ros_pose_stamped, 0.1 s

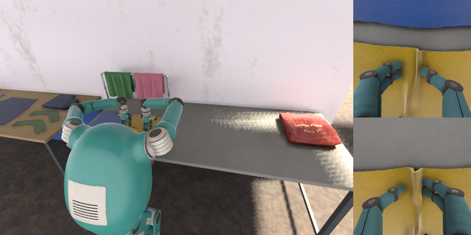R 518 31 819, 0 0 -100, -100 4 0, 37, tips 0 -25 145, 12 29 146, -12 29 147. L 522 216 819, -1 0 -100, 100 -4 -1, 38, tips 0 26 145, 12 -29 146, -12 -29 146. Base. Camera -531 -502 1683, 80 23 -55, 24 -97 -6
right_pose: {position: {x: 0.5177, y: 0.0313, z: 0.8192}, orientation: {x: -0.692, y: 0.722, z: 0.000, w: 0.004}}
right_gripper: {position: 0.0369}
right_thumb: {thumb_x: 0.0000, thumb_y: -0.0247, thumb_z: 0.1455}
right_index: {index_x: 0.0115, index_y: 0.0293, index_z: 0.1465}
right_middle: {middle_x: -0.0115, middle_y: 0.0293, middle_z: 0.1466}
left_pose: {position: {x: 0.5222, y: 0.2158, z: 0.8185}, orientation: {x: -0.720, y: -0.694, z: 0.002, w: 0.003}}
left_gripper: {position: 0.0381}
left_thumb: {thumb_x: 0.0000, thumb_y: 0.0262, thumb_z: 0.1452}
left_index: {index_x: 0.0115, index_y: -0.0290, index_z: 0.1460}
left_middle: {middle_x: -0.0115, middle_y: -0.0289, middle_z: 0.1463}
base: {forward: 0.0000, left: 0.0000, turn_left: 0.000}

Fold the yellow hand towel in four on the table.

right_pose: {position: {x: 0.5187, y: 0.0308, z: 0.8159}, orientation: {x: -0.692, y: 0.722, z: -0.002, w: 0.004}}
right_gripper: {position: 0.0279}
right_thumb: {thumb_x: 0.0000, thumb_y: -0.0197, thumb_z: 0.1455}
right_index: {index_x: 0.0115, index_y: 0.0242, index_z: 0.1465}
right_middle: {middle_x: -0.0115, middle_y: 0.0243, middle_z: 0.1466}
left_pose: {position: {x: 0.5231, y: 0.2162, z: 0.8152}, orientation: {x: -0.719, y: -0.695, z: 0.001, w: 0.002}}
left_gripper: {position: 0.0306}
left_thumb: {thumb_x: 0.0000, thumb_y: 0.0226, thumb_z: 0.1453}
left_index: {index_x: 0.0115, index_y: -0.0259, index_z: 0.1461}
left_middle: {middle_x: -0.0115, middle_y: -0.0251, middle_z: 0.1463}
base: {forward: -0.0002, left: 0.0001, turn_left: 0.000}
